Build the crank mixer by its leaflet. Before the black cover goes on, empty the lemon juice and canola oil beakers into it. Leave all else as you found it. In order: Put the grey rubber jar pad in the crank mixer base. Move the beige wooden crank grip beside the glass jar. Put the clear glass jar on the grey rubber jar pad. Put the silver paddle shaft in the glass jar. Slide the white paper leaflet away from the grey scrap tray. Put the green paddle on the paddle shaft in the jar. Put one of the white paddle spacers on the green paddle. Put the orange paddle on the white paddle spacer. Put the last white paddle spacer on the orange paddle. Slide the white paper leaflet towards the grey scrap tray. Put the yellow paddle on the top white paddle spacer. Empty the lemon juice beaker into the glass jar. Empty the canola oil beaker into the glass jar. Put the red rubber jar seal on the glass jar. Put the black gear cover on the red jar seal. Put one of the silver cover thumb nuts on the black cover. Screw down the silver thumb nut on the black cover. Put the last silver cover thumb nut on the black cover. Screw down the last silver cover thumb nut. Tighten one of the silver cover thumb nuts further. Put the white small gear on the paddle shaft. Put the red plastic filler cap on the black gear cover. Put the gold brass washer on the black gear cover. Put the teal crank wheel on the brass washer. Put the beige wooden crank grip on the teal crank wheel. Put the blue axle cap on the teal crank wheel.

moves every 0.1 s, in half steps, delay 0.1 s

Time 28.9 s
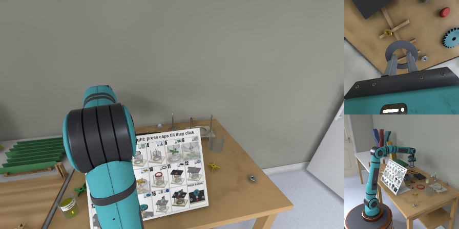C528 R416626439499600500489500401025

R640446524500514498500
R643450525500516498500
R644450524500516498500
R644452523500516500500
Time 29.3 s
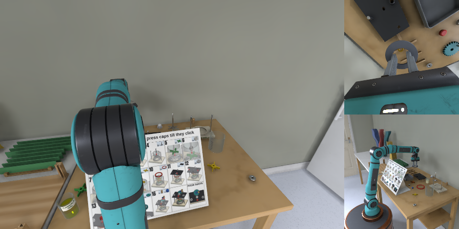C528 R434619443499600500482500402025

R646454524500516500500
R645456525502514500500
R646458524501516498500
R647460525501514498500
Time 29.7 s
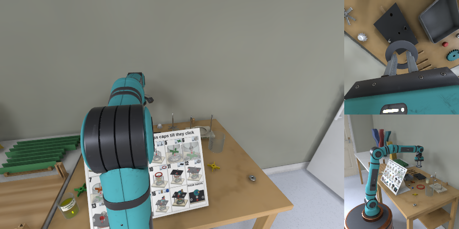C528 R458612447499600500473500404025

R646460524499516498500
R648464525499516498500
R647466525499516498500
R647470524499516498500
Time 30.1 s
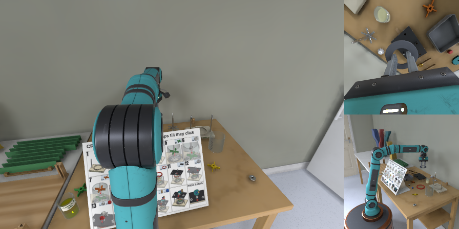C528 R478607451499600500466500406025

R649472525499516498500
R649476526500516500500
R648478526502516499500
R648484525502516499500
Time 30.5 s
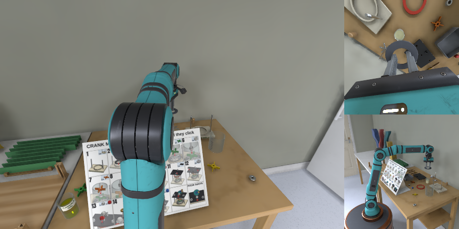C528 R500602455499600500458499409025

R648492526501516497500
R650498525499516498500
R645514525499516498500
R636528522499514498500
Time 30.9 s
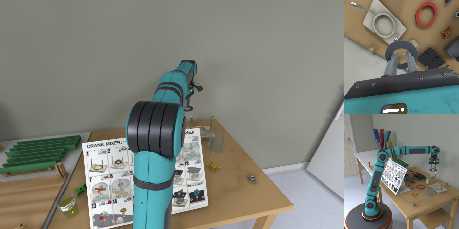C528 R523601459499600500451500413025

R613548519501512497500
R587564515
R555586508502506499500
R528606503
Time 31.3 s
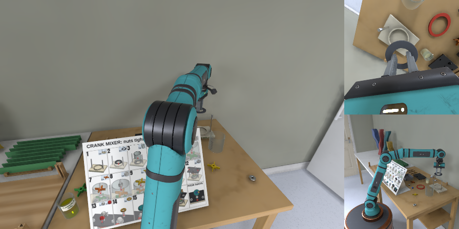C528 R542607463499600500445499416025

R512624499
R502632499
R499620498
R499600498
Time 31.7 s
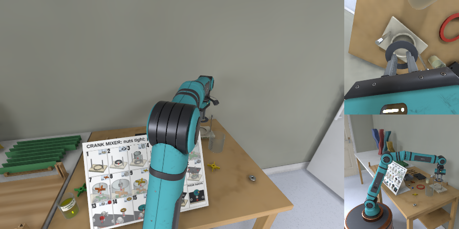C528 R546625463499600500444500417025

R496564498
hold
R496512498
R499500498
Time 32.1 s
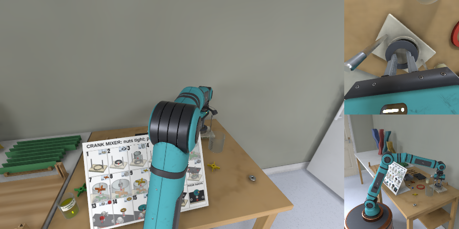C528 R546638463500600500444500417025

hold
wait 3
R497496499
R494496499
hold
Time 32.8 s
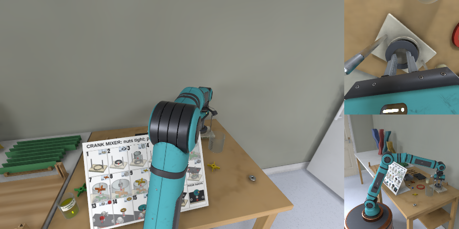C528 R546638463500600500444500417025

R494496499
hold
hold
hold
R495510496
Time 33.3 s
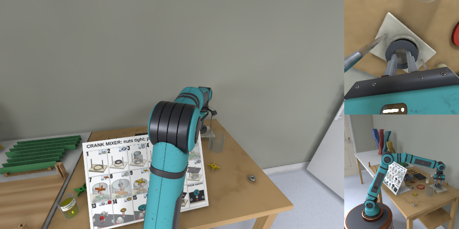C528 R545638463500600500444500417025

R492522496
R491530494
R492530496
R496520498
